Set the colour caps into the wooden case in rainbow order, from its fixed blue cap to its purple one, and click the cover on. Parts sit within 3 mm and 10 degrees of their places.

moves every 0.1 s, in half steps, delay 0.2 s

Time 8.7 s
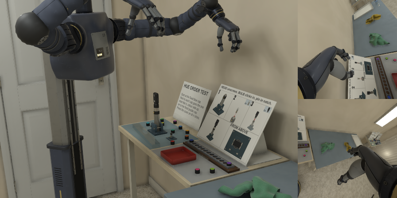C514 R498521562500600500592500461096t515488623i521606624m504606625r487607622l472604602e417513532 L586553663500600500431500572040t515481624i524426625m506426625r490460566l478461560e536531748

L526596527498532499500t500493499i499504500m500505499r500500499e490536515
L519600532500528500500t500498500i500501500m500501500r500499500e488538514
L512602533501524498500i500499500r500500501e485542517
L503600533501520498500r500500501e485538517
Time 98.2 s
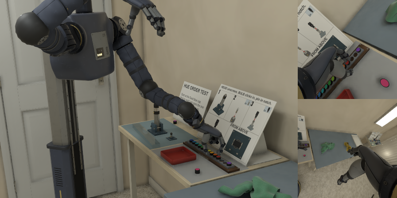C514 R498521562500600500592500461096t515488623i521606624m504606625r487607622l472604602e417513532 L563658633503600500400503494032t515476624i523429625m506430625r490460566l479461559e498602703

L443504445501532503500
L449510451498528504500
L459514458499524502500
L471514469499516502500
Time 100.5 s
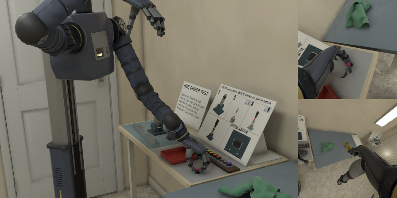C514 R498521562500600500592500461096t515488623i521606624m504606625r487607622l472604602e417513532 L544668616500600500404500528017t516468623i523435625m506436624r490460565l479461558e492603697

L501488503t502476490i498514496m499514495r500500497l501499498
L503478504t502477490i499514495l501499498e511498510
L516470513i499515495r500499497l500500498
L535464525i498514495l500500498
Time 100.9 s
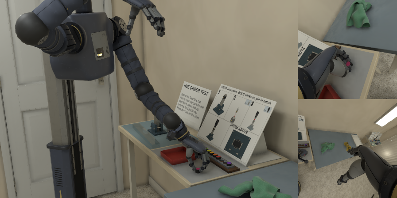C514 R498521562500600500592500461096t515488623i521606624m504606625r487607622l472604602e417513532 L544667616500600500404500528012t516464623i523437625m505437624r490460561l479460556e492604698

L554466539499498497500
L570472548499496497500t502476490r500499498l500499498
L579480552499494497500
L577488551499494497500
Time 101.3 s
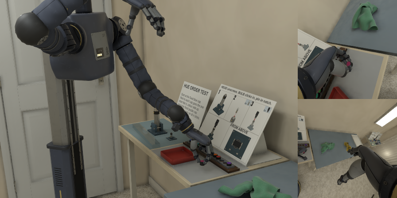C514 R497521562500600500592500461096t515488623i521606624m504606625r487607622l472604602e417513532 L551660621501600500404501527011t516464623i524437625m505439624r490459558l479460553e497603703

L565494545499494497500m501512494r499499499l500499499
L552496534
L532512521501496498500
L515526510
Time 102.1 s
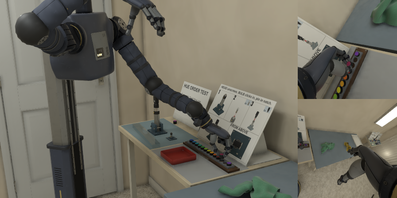C514 R498521562500600500592500461096t515488623i521606624m504606625r487607622l472604602e417513532 L572660634503600500402503521011t516464623i524437625m506439624r489457556l478458551e505599708

hold
hold
hold
hold
hold
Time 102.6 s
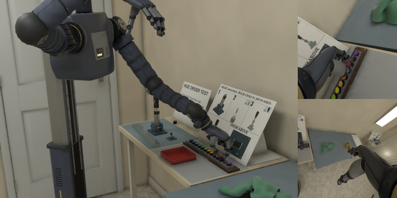C514 R498521562500600500592500461096t515488623i521606624m504606625r487607622l472604602e417513532 L572662635504600500402504521011t516464623i524437625m506439624r489457556l478458551e505599708

L502500501t500476490
L502504501
L503506499
L500508500
L500510500
L499512502
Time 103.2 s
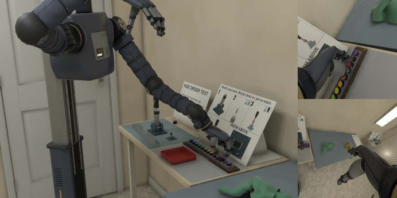C514 R498521562500600500592500461096t515488623i521606624m504606625r487607622l472604602e417513532 L573663635504600500402504521012t515465623i524437625m506439624r489457556l478458551e505599707

L500508500
L500504500
hold
hold
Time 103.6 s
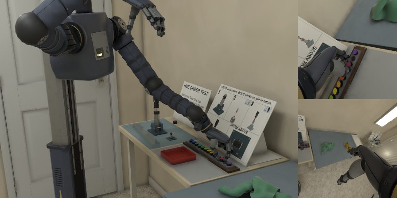C514 R498521562500600500592500461096t515488623i521606624m504606625r487607622l472604602e417513532 L573665634504600500402504521012t515465623i524437625m506439624r489457556l478458551e504599706

Lt501488496i499507498m500507497
Lt500501500i500501500m500501500
Lt500502500i500498500m500499500
Lt500503500i500497500m500497500
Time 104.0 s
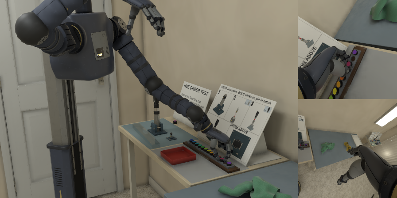C514 R497521562500600500592500461096t515488623i521606624m504606625r487607622l472604602e417513532 L573665634504600500402504521012t515465623i524437625m506438625r489457556l478458551e504599706

Lt500503500i500496500m500496500
Lt500508501i500494500m500493500r500501502l500501501
Lt500511501i499495500r501503503l501502505
Lt500512501i499498500r500502506l500501503
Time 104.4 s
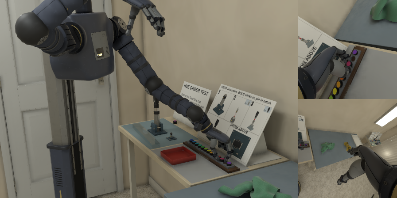C514 R498521562500600500592500461096t515488623i521606624m504606625r487607622l472604602e417513532 L573665634504600500402504521017t515467623i524434625m506435625r489457556l478458551e504599706

Lt500510501m501499500r500501504l501502505
Lt500506501r500500503l501501504
Lt500499500r500500502
L500498500t500496500r500500502
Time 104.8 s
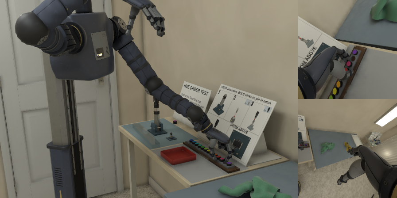C514 R498521562500600500592500461096t515488623i521606624m504606625r487607622l472604602e417513532 L573665634504600500402504521034t515479624i524429625m506430625r490460561l478460555e504599706

Lr500500502l500500502
Lr500500502
L502492501r500500502
L500478500
L498454504
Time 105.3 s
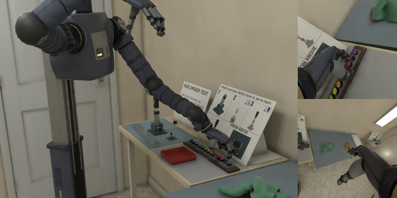C514 R498521562500600500592500461096t515488623i521606624m504606625r487607622l472604602e417513532 L573665634504600500402504521032t515477624i524430625m507430625r490460564l479461559e504599706

L497428510
L494408520499502502500
L492402532e514492550
L489404544500502500500e516488556
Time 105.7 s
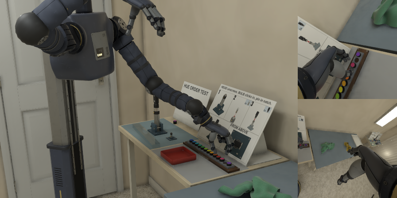C514 R498521562500600500592500461096t515488623i521606624m504606625r487607622l472604602e417513532 L572655635504600499402504521032t515477624i524430625m507430625r490460566l478461560e505599710

L487406552500504500500
L485410560501506503500
L484416566501508503500
L483422572502508501500
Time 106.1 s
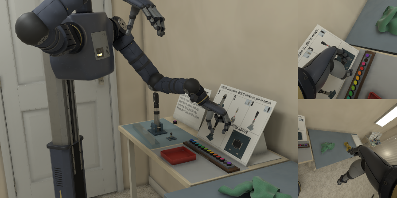C514 R498521562500600500592500462096t515488623i521606624m504606625r487607622l472604602e417513532 L570634644504600499403504523032t515477624i524430625m507430625r490460566l478461560e508597722

L483426577502510501500
L485432585501512503500
L486440592501516503500
L489450596501520503500
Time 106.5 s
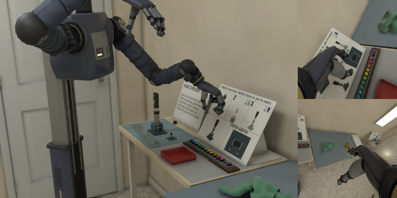C514 R498521562500600500592500461096t515488623i521606624m504606625r487607622l472604602e417513532 L567617659504600499404504529032t515477624i524430625m507430625r490460566l478461560e509593738

L490462601501524503500e480440613
L492474606499526502500
L494486607499530502500
L496498608499534502500
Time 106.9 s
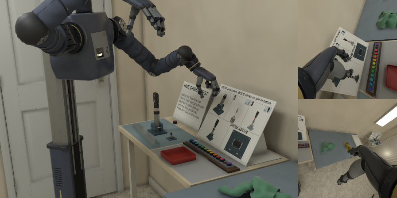C514 R498521562500600500592500461096t515488623i521606624m504606625r487607622l472604602e417513532 L564606680502600499410502543032t515477624i524430625m507430625r490460566l478461560e506583760

L497512609502534501500
L497524602502534501500
L496532590499532502500e467400550
L496536577499528502500e464464526
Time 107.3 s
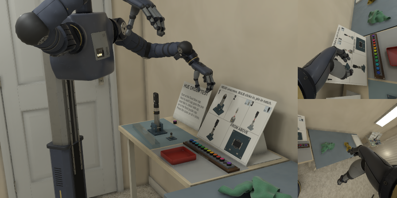C514 R498521563500600500592500462096t515488623i521606624m504606625r487607622l472604602e417513532 L563605704502600499423502564032t515477624i523430625m507430625r490460566l478461560e496561784

L492542568500526500500e460512513
L484550566500524500500
L479554566502522501500
L474558568502522501500
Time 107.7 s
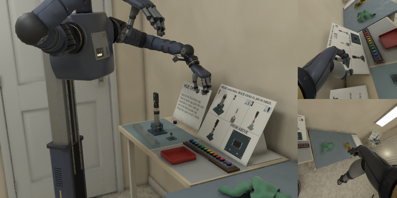C514 R498521562500600500592500461096t515488623i521606624m504606625r487607622l472604602e417513532 L563611720501600499437502577032t515477624i523430625m507430625r490460566l478461560e488551791

L468562571502524501500
L461564575502524501500
L458562577502524501500
L454558580502524501500
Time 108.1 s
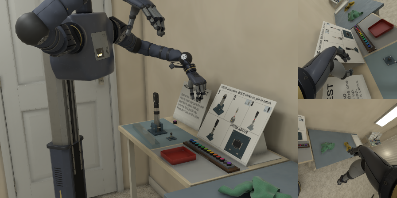C514 R498521562500600500592500461096t515488623i521606624m504606625r487607622l472604602e417513532 L557625737501600499453502588032t515477624i523430625m507430625r490460566l478461560e478559792

L453554582502524501500
L453552582503524499500
L451552581502524501500
L454552580502522501500e494510495
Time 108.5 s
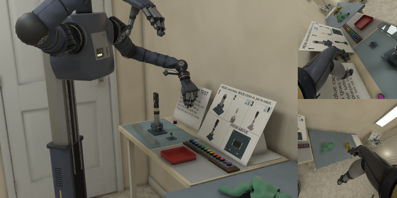C514 R498521562500600500592500461096t515488623i521606624m504606625r487607622l472604602e417513532 L548638755500600499469501595032t515477624i523430625m507430625r490460566l478461560e470565791

L457556579502522501500e504512493
L461560567502518501500e510518489
L472558551500514500500
L483548532500510500500
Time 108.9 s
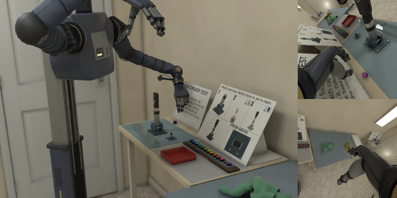C514 R498521562500600500592500461096t515488623i521606624m504606625r487607622l472604602e417513532 L539648770500600500484501599032t515477624i523430625m507430625r490460566l478461560e468568789

L493534514
L496520503
L498508499503500499500
hold
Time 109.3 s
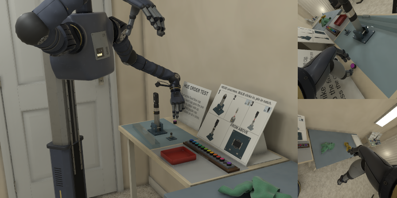C514 R498521563500600500592500461096t515488623i521606624m504606625r487607622l472604602e417513532 L533660780500600499493501600032t515477624i523430625m507430625r490460566l478461560e471573786

hold
hold
hold
L502508501
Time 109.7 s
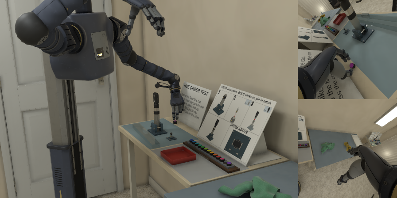C514 R497521562500600500592500461096t515488623i521606624m504606625r487607622l472604602e417513532 L533662780500600500493500600032t515477624i523430625m507430625r490460566l478461560e471574785

L502516501t500497500i500503500m500503500
L501522498t500493499l500500499
L501524498t500498500l501500500
L500520500t500497500i500502500m500502500
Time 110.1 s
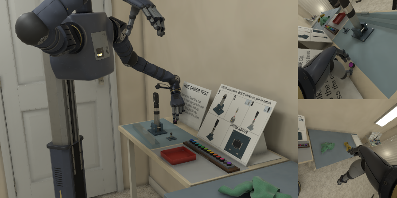C514 R498521562500600500592500461096t515488623i521606624m504606625r487607622l472604602e417513532 L533663780500600500493500600031t515476624i523430625m507430625r490460566l478461560e472575785

L500512500t501487497i499507499m499507498r500499498l500500498
L500506500t500497500i500501500m500502500r500499500l500501500
Lt501488496i499506498m500506498r500500498l500500498
Lt499506501i501499500m500498501r500500501l500500501
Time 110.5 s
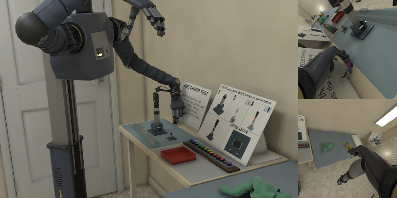C514 R498521562500600500592500461096t515488623i521606624m504606625r487607622l472604602e417513532 L533668780500600500493500600016t515467623i523436625m506436624r490460565l479461559e474578782

Lt500501500i501500500m500500501
Lt501489497i499506499m500505498r500500499l500500499
Lt503476491i498511496m499511495r500500497l501500497
Lt503474490i498513496m499512495
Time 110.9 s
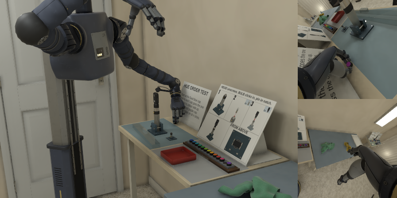C514 R498521562500600500592500461096t515488623i521606624m504606625r487607622l472604602e417513532 L533668780500600500493500600018t515469623i524436625m506436625r490460565l478461559e474578782

L500498500i498514495m499512495r500500497l501499497
L500484500r500500497
L502466496i498515495m500512495l500499498
L509444482500494500500r500500497l500500498
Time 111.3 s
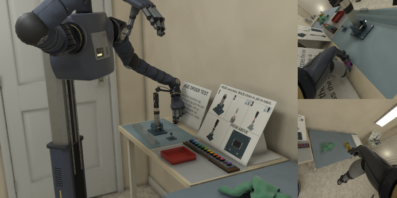C514 R498521562500600500592500461096t515488623i521606624m504606625r487607622l472604602e417513532 L533667780500600500493500600012t516464623i523436625m505438624r490460562l479460555e474578782

L519426463500484500500e470456532
L529424443500478500500t502476490r500499497l500499498
L539430430497474501500
L545438422497470501500
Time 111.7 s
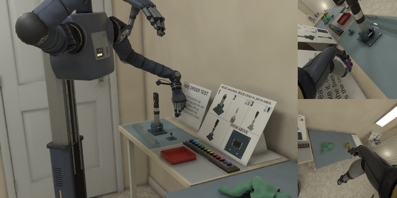C514 R498521563500600500592500461096t515488623i521606624m504606625r487607622l472604602e417513532 L536656776500600500487500599012t516464623i524437625m505439624r490460559l479460553e469571787

L549442419500468500500r499499499l500499499
L550444420498470499500e515476510
L552444421498472499500
L551442423498472499500r500498499
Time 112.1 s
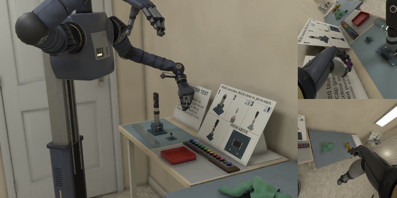C514 R498521562500600500592500461096t515488623i521606624m504606625r487607622l472604602e417513532 L546641757500600500464500593012t515464623i524437625m505439624r490458557l478458551e467566791

L553440424498474499500
L555440425498476499500
L556442427498476499500
L550448429498476499500
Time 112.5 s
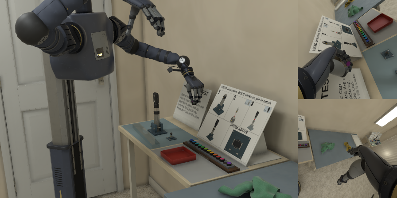C514 R497521562500600500592500461096t515488623i521606624m504606625r487607622l472604602e417513532 L558628740501600500446501584012t515464623i524437625m505439624r490457556l478458551e476559792

L546452429498476499500
L543458426498476499500e545526474
L540464419498472499500e540568458
L536472408498466499500
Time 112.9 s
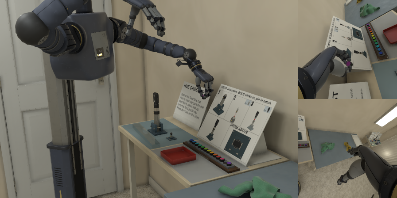C514 R498521562500600500592500461096t515488623i521606624m504606625r487607622l472604602e417513532 L568617724501600500432501574012t515464623i524437625m505439624r490457556l478458551e489552790

L533476402499464497500
L529486400501462498500
L524494402501462498500
L517502403499462497500
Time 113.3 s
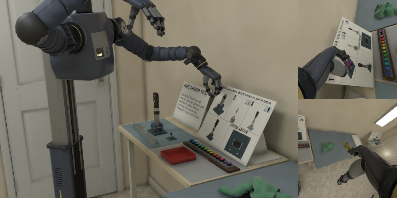C514 R498521563500600500592500461096t515488623i521606624m504606625r487607622l472604602e417513532 L576611704501600499416502554012t515464623i524437625m505439624r490457556l478458551e499568778

L511510404498462499500i497515495m501511496
L509518405500462500500
L507522404501464498500
L503530403501464498500
